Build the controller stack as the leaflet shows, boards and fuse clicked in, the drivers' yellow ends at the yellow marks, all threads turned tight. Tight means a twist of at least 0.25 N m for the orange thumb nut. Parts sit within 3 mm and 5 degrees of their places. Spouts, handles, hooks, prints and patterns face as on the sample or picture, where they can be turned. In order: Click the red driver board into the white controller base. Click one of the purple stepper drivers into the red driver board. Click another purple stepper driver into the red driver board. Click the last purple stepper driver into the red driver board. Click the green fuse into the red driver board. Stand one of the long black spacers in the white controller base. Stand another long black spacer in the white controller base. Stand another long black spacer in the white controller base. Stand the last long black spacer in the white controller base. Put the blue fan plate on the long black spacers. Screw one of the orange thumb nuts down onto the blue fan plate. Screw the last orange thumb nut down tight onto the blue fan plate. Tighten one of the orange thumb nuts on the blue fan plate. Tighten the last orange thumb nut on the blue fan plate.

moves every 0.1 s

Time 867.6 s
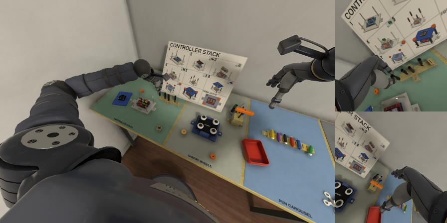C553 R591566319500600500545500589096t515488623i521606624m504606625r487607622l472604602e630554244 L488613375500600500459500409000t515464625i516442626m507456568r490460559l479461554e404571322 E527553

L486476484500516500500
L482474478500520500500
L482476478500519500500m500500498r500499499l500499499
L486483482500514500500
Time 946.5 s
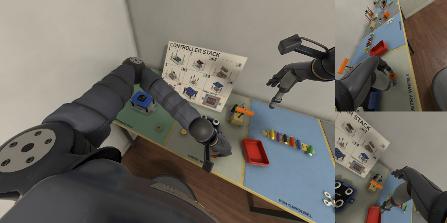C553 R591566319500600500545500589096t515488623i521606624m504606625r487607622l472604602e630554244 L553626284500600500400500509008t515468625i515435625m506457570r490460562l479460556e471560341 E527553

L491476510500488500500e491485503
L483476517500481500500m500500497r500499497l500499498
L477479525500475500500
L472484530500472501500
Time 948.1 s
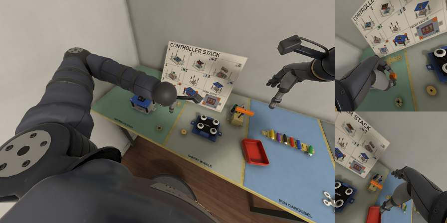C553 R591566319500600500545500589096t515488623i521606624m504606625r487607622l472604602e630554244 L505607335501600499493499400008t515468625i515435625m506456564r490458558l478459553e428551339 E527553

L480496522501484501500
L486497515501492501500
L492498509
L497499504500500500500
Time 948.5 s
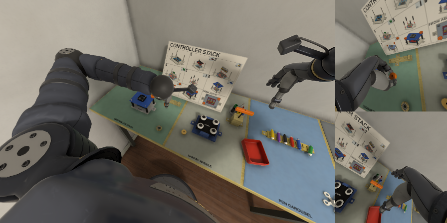C553 R591566319500600500545500589096t515488623i521606624m504606625r487607622l472604602e630554244 L500605341500600499504499400008t515468625i515435626m506456564r490458558l478459553e423551337 E527553

L499500501
hold
hold
B500500505
B500500519
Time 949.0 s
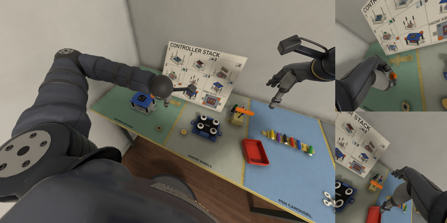C553 R591566319500600500545500589096t515488623i521606624m504606625r487607622l472604602e630554244 L500605341500600499504499400008t515468625i515435625m506456564r490458558l478459553e422551336 E527553

B500500538
R498500501 L498500500 B500500552
B500500556
R498499501 B500500549
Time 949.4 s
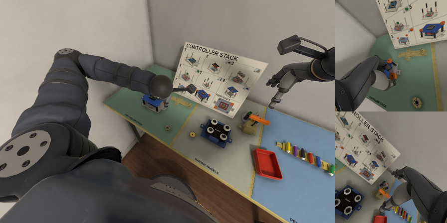C553 R590566319500600500545500589096t515488623i521606624m504606625r487607622l472604602e630554244 L500606341500600499504499400008t515468625i515435626m506456564r490458558l478459553e423551336 E527553

B500500533
R502500498 B500500514
R503501498 L503500499
hold
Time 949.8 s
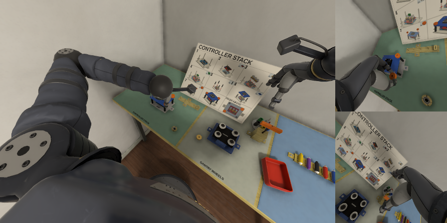C553 R591566319500600500545500589096t515488623i521606624m504606625r487607622l472604602e630554244 L500605341500600499503499400008t515468625i515435625m506456564r490458558l478459553e423551337 E527553

hold
hold
L499500501
L497500503
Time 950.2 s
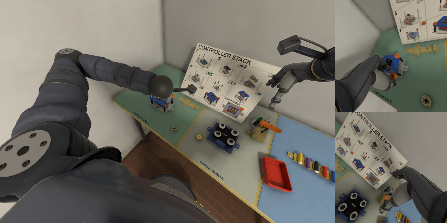C553 R591566319500600500545500589096t515488623i521606624m504606625r487607622l472604602e630554244 L500606341500600499504499400008t515468625i515435626m506456564r490458558l478459553e423551337 E527553

L493500507
L486501514
L479502522
L472503529
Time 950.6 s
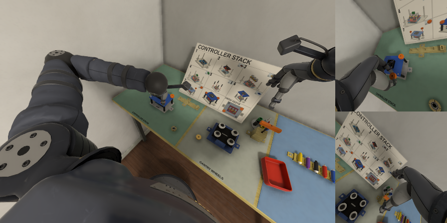C553 R591566319500600500545500589096t515488623i521606624m504606625r487607622l472604602e630554244 L494606347500600499504499400008t515468625i515435626m506456564r490458558l478459553e415551333 E527553

L468503533
L468504533
L471504531
L477504526
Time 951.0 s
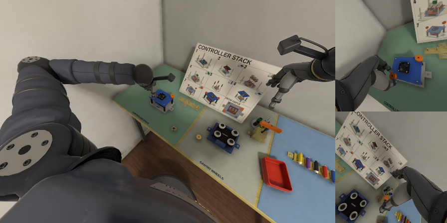C553 R591566319500600500545500589096t515488623i521606624m504606625r487607622l472604602e630554244 L482608360500600499503499400008t515468625i515435626m506456564r490458558l478459553e402552324 E527553

L483505519
L491506510
L497507503e498498499
L500505500
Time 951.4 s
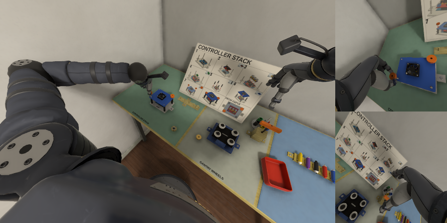C553 R591566319500600500545500589096t515488623i521606624m504606625r487607622l472604602e630554244 L477611366500600499503499400008t515468625i515435626m506456564r490458558l478459553e399552322 E527553

hold
hold
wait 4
L500500499
L500501499501500500500
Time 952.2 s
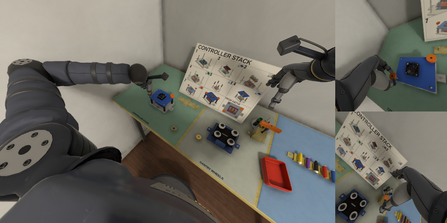C553 R591566319500600500545500589096t515488623i521606624m504606625r487607622l472604602e630554244 L477611366500600499504499400008t515468625i515435625m506456564r490458558l478459553e399552322 E527553

L501502498
L501503498502500501500
L501503499
L500504499
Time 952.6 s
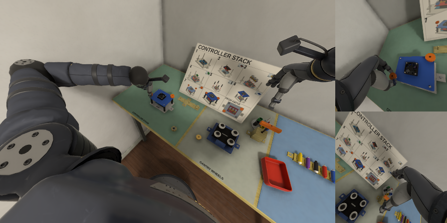C553 R591566319500600500545500589096t515488623i521606624m504606625r487607622l472604602e630554244 L477612365499600502503502400008t515468625i515435625m506456564r490458558l478459553e399552322 E527553

L500505500
L499506500
L499506500
L500503501500502500500
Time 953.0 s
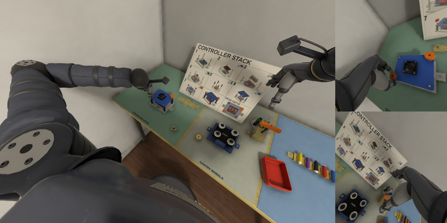C553 R591566319500600500545500589096t515488623i521606624m504606625r487607622l472604602e630554244 L477614365499600502503502400008t515469625i515435625m506456564r490458558l478459553e400553322 E527553

L500501500500512500500
L499501500500523500500
L499501500500531500500
L499501500500535500500
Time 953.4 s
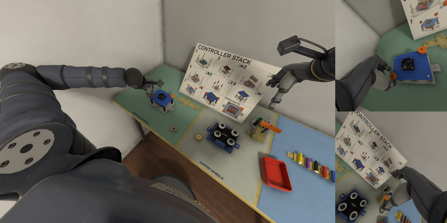C553 R591566319500600500545500589096t515488623i521606624m504606625r487607622l472604602e630554244 L477614365499600502475502403009t516469625i515435625m506456564r490458558l478459553e394552317 E527553

L499501500500534500500
L499501500500529500500
L500501501500517500500
hold
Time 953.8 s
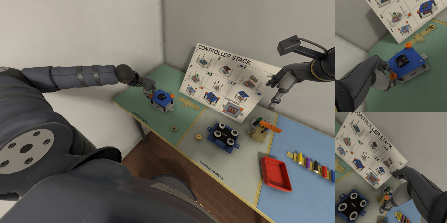C553 R591566319500600500545500589096t515488623i521606624m504606625r487607622l472604602e630554244 L477614365500600502439502421009t516469625i515435625m506456564r490458558l478459553e390552312 E527553

L500500500
hold
Lt499494499i501506499
L498501499499500499500t500498500i500502500
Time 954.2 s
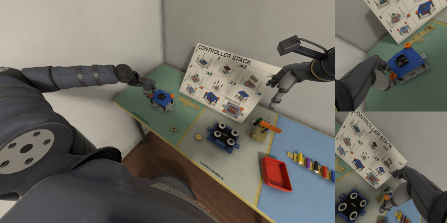C553 R591566319500600500545500589096t515488623i521606624m504606625r487607622l472604602e630554244 L477614365500600502439502421009t516469625i515435626m506456564r490458558l478459553e390552312 E527553

L498500496498500499500t500501500i500499500
L502500483498500500500t500503500i500498500
L504501472t500505500i500498499
L491501477t500505500i501501499
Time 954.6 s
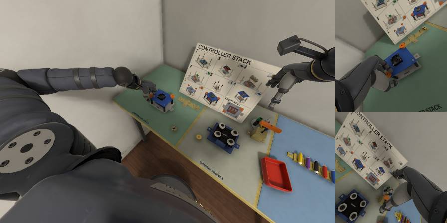C553 R591567319500600500545500589096t515488623i521606624m504606625r487607622l472604602e630554244 L477615357500600500439500421014t516472625i515430626m506456564r490458558l478459553e388552310 E527553

L475500494t500505500m500501504r500500502l501501502
L473499515t499503500i500501500m500500506l501502503
L481500530i498500500m500500506r500502506l501501505
L505502523i498495501m500500503
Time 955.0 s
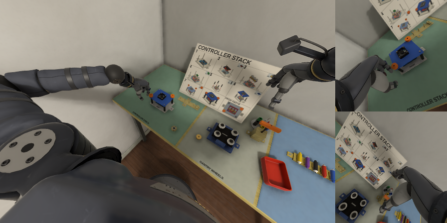C553 R591566319500600500545500589096t515488623i521606624m504606625r487607622l472604602e630554244 L469614364501600500439500421017t515475625i515432625m506456570r490459562l479461556e385551305 E527553

L526501505m500500502r500501505l500500503
L528499484m500500502r500500502l500500502
L518498471i501501500m500500502r500500502
L494499477i502506499m500500502l500500501
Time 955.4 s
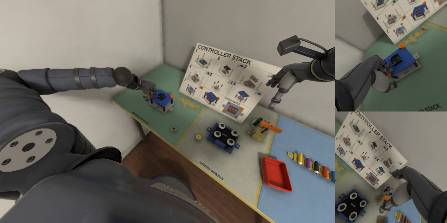C553 R591567319500600500545500589096t515488623i521606624m504606625r487607622l472604602e629554244 L477614357500600500439500421018t515476625i515429626m506456572r490460565l479461559e388552310 E527553

L474499495i501505499m500500502
L472500516i500501500
L482501529
L507501521i498495501
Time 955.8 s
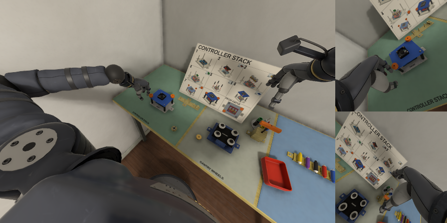C553 R591566319500600500545500589096t515488623i521606624m504606625r487607622l472604602e630554244 L469615364501600500439500421017t515476625i515432625m506456574r490460566l478461559e385551305 E527553

L526500504i499498500
Re501500500 L527499484e511499515
L518499471i501501500
L494499478i502506499
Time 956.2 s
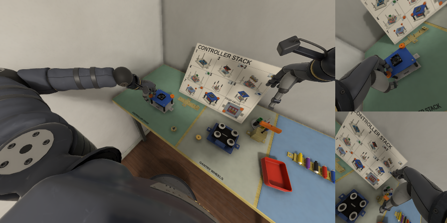C553 R591567319500600500545500589096t515488623i521606624m504606625r487607622l472604602e629554244 L477615357500600500439500421018t515476625i515429626m507456574r490460566l478461559e388552310 E527553

L474500495i501505500
L473500516i500502500
L482501529
L505501521i498494501
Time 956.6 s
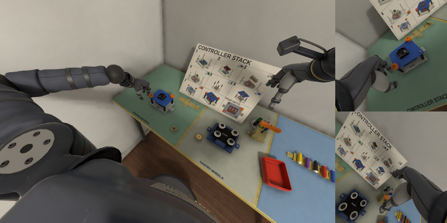C553 R591566319500600500545500589096t515488623i521606624m504606625r487607622l472604602e630554244 L469615364501600500439500421016t515476625i515433625m506456574r490460566l478461559e385551305 E527553

L525501504
L528499484
L518499471
L494499478i502506499
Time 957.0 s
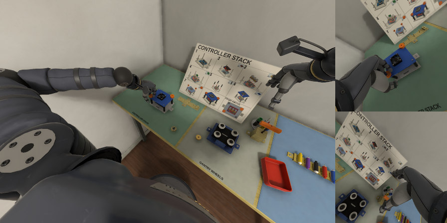C553 R591567319500600500545500589096t515488623i521606624m504606625r487607622l472604602e629554244 L477615357500600500439500421018t515476625i515429626m507456574r490460566l478461559e388552310 E527553

L474499496
L473500516i500502500
L481501529
L505502521i498494501
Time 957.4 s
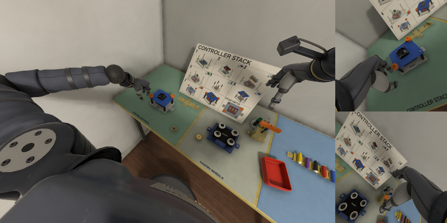C553 R591566319500600500545500589096t515488623i521606624m504606625r487607622l472604602e630554244 L469615364501600500439500421016t515476625i515432626m506456574r490460566l478461559e385551305 E527553

L525501507
L525500501i500499500
L515501502
L504502503
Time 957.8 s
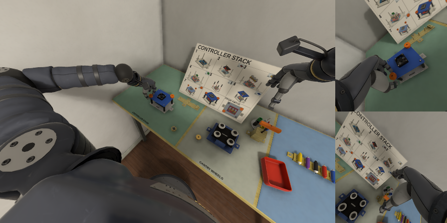C553 R591567319500600500545500589096t515488623i521606624m504606625r487607622l472604602e630554244 L477615365500600500439500421017t515476625i515430626m507456574r490460566l478461559e389552312 E527553

L500501502
hold
hold
hold
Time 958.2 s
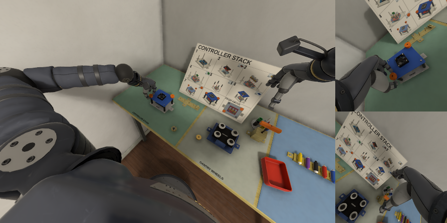C553 R591567319500600500545500589096t515488623i521606624m504606625r487607622l472604602e630554244 L477615365500600500439500421017t515476625i515431626m507456574r490460566l478461559e390552312 E527553

hold
L498498498
L498497493
L503498481
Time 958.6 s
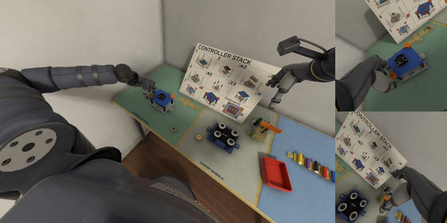C553 R591567319500600500545500589096t515488623i521606624m504606625r487607622l472604602e630554244 L477614363501600500439500421018t515476625i515429626m507456574r490460566l478461559e389552311 E527553

L505499471
L490500479
L474499497
L473500516
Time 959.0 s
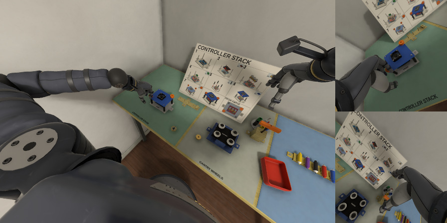C553 R591567319500600500545500589096t515488623i521606624m504606625r487607622l472604602e630554244 L471614358500600500438500421016t515476625i516434625m506456574r490460566l478461559e385552306 E527553

L482500529
L506501522
L526501505i499498500
L527500484
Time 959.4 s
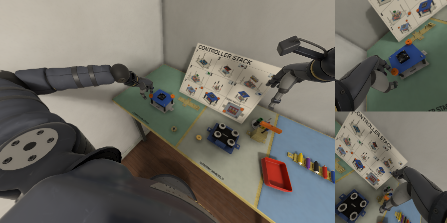C553 R591567318500600500545500589096t515488623i521606624m504606625r487607622l472604602e630554243 L475615363500600500439500421019t515476625i514427626m507456574r490460566l478461559e387552308 E527553

L518499470500501500500
L494499477i502506499
L475499496i501505499
L473500517i500502500
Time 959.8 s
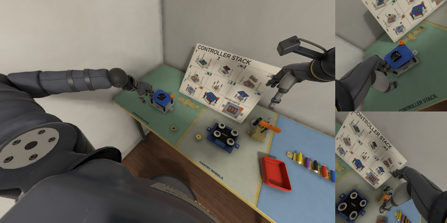C553 R591566319500600500545500589096t515488623i521606624m504606625r487607622l472604602e630554244 L472614358500600500438500421016t515476625i516434625m506456574r490460566l478461559e385552306 E527553

L482501529
L506501521i499495501
Re501500500 L525501503e515500521
L527499484i500499500
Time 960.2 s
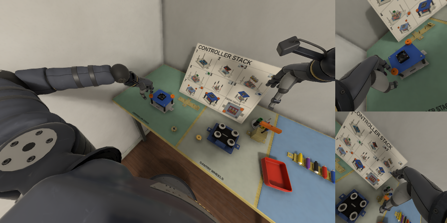C553 R591567319500600500545500589096t515488623i521606624m504606625r487607622l472604602e630554243 L473615364500600500439500421018t515476625i514429625m507456574r490460566l478461559e388552308 E527553

L518499471
L495500477i501507499
L475499495
L472500516i500501500
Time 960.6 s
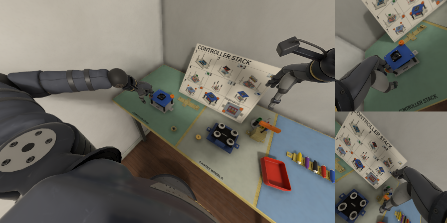C553 R591567319500600500545500589096t515488623i521606624m504606625r487607622l472604602e630554244 L471615358500600500438500421016t515476625i516434625m507456574r490460566l478461559e385552306 E527553

L482501529
L506501521i499496501
L527500505
L534500494
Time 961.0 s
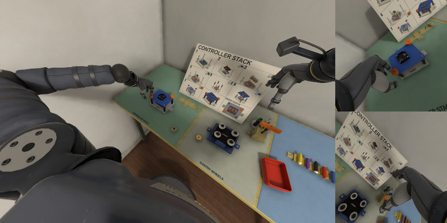C553 R591567319500600500545500589096t515488623i521606624m504606625r487607622l472604602e630554243 L475615364500600500439500421018t515476625i514429626m507456574r490460566l478461559e388552309 E527553

L530501491
L513500505
L495500520
L480500520
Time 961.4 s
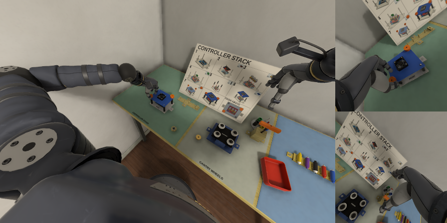C553 R591567319500600500545500589096t515488623i521606624m504606625r487607622l472604602e630554244 L479615367500600499438500421021t519480625i515430626m507456574r490460566l478461559e392553315 E527553

L473500509t498498499
L484499492t496495499
L503500477
L520500480
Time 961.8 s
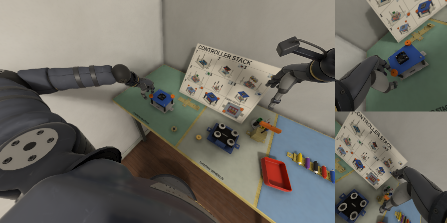C553 R591567319500600500545500589096t515488623i521606624m504606625r487607622l472604602e630554244 L475615363500600500439501421019t515475624i514426626m507456574r490460566l478461559e388552310 E527553

Re501500500 L527500491e514499518
L516500509t500501500i501506499
L497499523i500502500
L480501519
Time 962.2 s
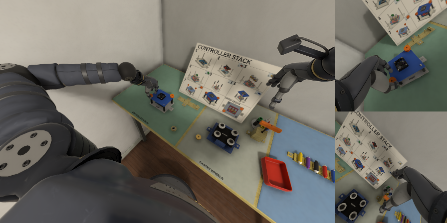C553 R591566319500600500545500589096t515488623i521606624m504606625r487607622l472604602e629553244 L479614367500600499438500421022t519480625i515431625m507456574r490460566l478461559e392551315 E527553

L472500508
L483500492t496494499
L503500478t499498500
L520500481t500499500
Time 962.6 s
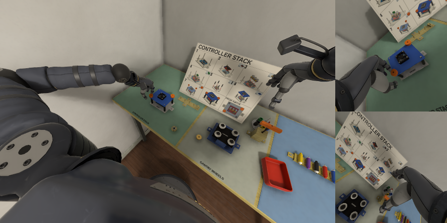C553 R591566319500600500545500589096t515488623i521606624m504606625r487607622l472604602e630553244 L475614363500600500439500421019t515476624i514426626m507456574r490460566l478461559e388551310 E527553

L527500491i501502499
L516500508i501505499
L497500522
L480500520
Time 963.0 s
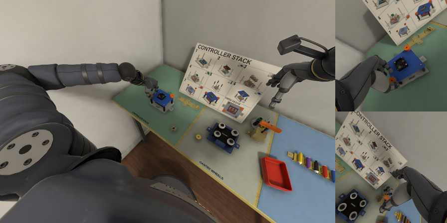C553 R591566319500600500545500589096t515488623i521606624m504606625r487607622l472604602e629553244 L480615366500600499438500421019t517478625i515431625m507456574r490460566l478461559e392552315 E527553

L473500509
L484500492t496495499
L501500479
L511499488
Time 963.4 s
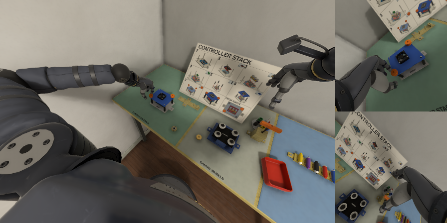C553 R591566319500600500545500589096t515488623i521606624m504606625r487607622l472604602e630553244 L475614364500600500439500421019t515475624i514427626m507456574r490460566l478461559e388552309 E527553

L512500502
L508500505
hold
hold
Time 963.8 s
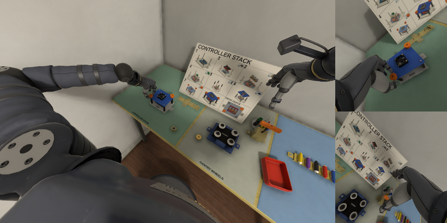C553 R591566319500600500545500589096t515488623i521606624m504606625r487607622l472604602e630553244 L477615365500600500438500421017t515475624i515431625m507456574r490460566l478461559e390552312 E527553

hold
L499501500503500499500t500497500i500504500
L499501500505500497500t500496500i500505500
L499501499505500496500
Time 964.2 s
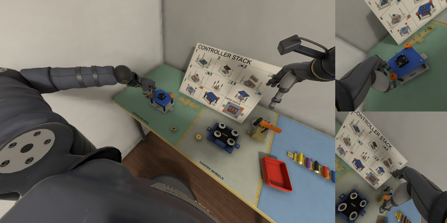C553 R591566319500600500545500589096t515488623i521606624m504606625r487607622l472604602e630553244 L477615365503600504438505421012t515473624i515434625m507456574r490460566l478461559e389552311 E527553

L499501499504500497500t500496500i500505500
L500501500502501498500t500501500i500503500
L500500500500502499500t501487497i502514496m500500499r500500499l501500499
L500500500500505500500t502476492i504523491m500500497r500500497l501500497
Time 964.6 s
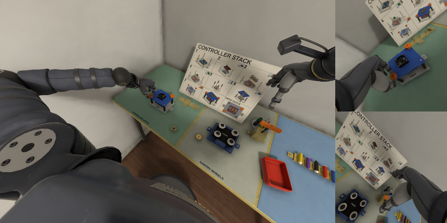C553 R591566319500600500545500589096t515488623i521606624m504606625r487607622l472604602e630553244 L477615365506600507437509423009t515471624i515437625m507456573r490460566l479461559e388552309 E527553

L499500500500509500500t503470488i505528487
L499500500500515500500t504471488i505528487m500500497r500500497
L500500500500520500500t504470487i505530486m500500497r500500497l501500498
L500500500500523500500t505469486i504533484m500500497l501499498
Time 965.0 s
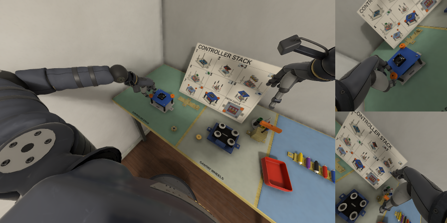C553 R591566319500600500545500589096t515488623i521606624m504606625r487607622l472604602e630553244 L477615366507600505421509440007t513468623i518437625m507456569r490460562l479461556e387552308 E527553

L500500500500524500500t507467485i505535482m500500497r500500497l500500498
L500500501500524500500t507466485m500500497r500500497l500500498
L500500501500523500500t507465484i506536481m500500497l500500498
L500500500500523500500t505464483m500500497r500499497l500499498e507498511
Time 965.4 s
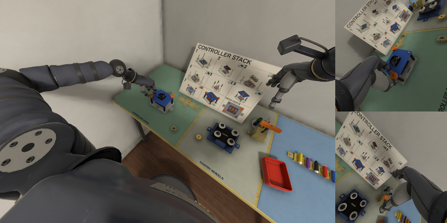C553 R591566319500600500545500589096t515488623i521606624m504606625r487607622l472604602e630553244 L477615366508600503405508470007t516469624i515438625m507456566r490460559l479460553e389552311 E527553

L501500500500524500500t505464482m500500497l500499498
L501500500500524500500t505463482i508537480m500499498
L501499499500524500500
L501499499500524500500t504463481i508538479m500499499r499499499l500499499
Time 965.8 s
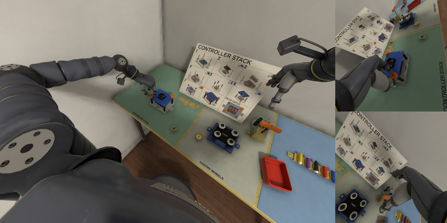C553 R591566319500600500545500589096t515488623i521606624m504606625r487607622l472604602e630553244 L477615366508600500400508504007t516468624i515438625m507455563r490459557l479459552e393552316 E527553

L501500499500523500500
L501500499500523499500
L501499499500523500500r500498499
L501499499500523500500
